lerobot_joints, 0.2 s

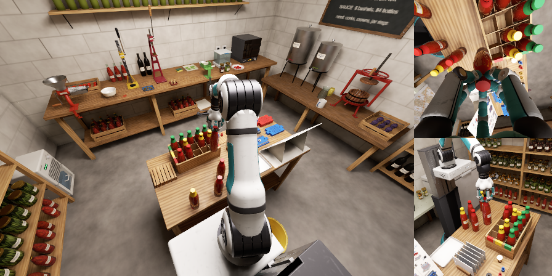R joints 23 35 86 0 60 50, 615 -235 373, 0 0 -100, 30 -95 0, 21, tips 0 -18 146, 17 -5 146, 10 15 146, -11 15 146, -18 -6 146. Torso joints 862. Base. Camera 14 148 1010, 61 -33 -72, -47 -88 0
{"j1.pos": 23.0, "j2.pos": 34.8, "j3.pos": 85.6, "j4.pos": -0.2, "j5.pos": 59.7, "j6.pos": 49.6, "grip.pos": 13, "thumb_x.pos": 0.0, "thumb_y.pos": -17.9, "thumb_z.pos": 146.2, "index_x.pos": 17.1, "index_y.pos": -5.0, "index_z.pos": 146.2, "middle_x.pos": 10.1, "middle_y.pos": 15.2, "middle_z.pos": 145.8, "ring_x.pos": -11.2, "ring_y.pos": 15.0, "ring_z.pos": 146.5, "little_x.pos": -17.7, "little_y.pos": -5.7, "little_z.pos": 146.4, "t1.pos": 861.9, "forward.pos": 0.0, "left.pos": 0.0, "turn_left.pos": 0.0}

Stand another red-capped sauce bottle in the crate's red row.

{"j1.pos": 23.1, "j2.pos": 39.7, "j3.pos": 73.4, "j4.pos": -0.2, "j5.pos": 66.9, "j6.pos": 49.4, "grip.pos": 4, "thumb_x.pos": 0.0, "thumb_y.pos": 7.8, "thumb_z.pos": 129.8, "index_x.pos": -16.1, "index_y.pos": 5.1, "index_z.pos": 119.8, "middle_x.pos": -8.8, "middle_y.pos": -12.6, "middle_z.pos": 120.9, "ring_x.pos": 10.4, "ring_y.pos": -14.5, "ring_z.pos": 119.9, "little_x.pos": 16.4, "little_y.pos": 4.9, "little_z.pos": 119.8, "t1.pos": 862.1, "forward.pos": 0.0, "left.pos": 0.0, "turn_left.pos": 0.0}
